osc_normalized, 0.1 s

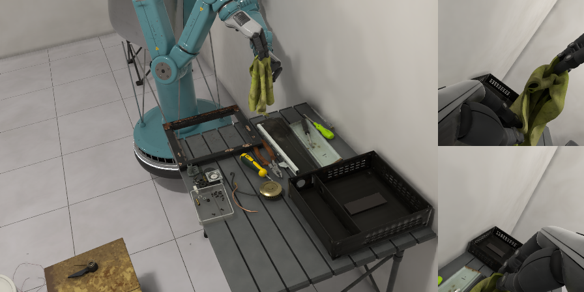R 508 -257 314, 30 14 -94, 78 -61 15, 0, tips 16 40 125, 22 53 126, 3 48 126. L 475 -217 200, -15 -96 -22, -99 16 1, 0, tips 15 -42 125, 22 -51 125, 5 -51 125. Camera 947 -1327 906, -39 68 -62, 90 43 -10

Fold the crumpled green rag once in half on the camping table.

[0.000, 0.000, 0.000, 0.000, 0.000, 0.000, 0.99, 0.000, 0.000, 0.000, 0.000, 0.000, 0.000, 0.000, 0.000, 0.000, -0.088, -0.023, 0.028, 0.064, -0.010, -0.036, 1.00, 0.000, 0.000, 0.000, 0.000, 0.000, 0.000, 0.000, 0.000, 0.000]
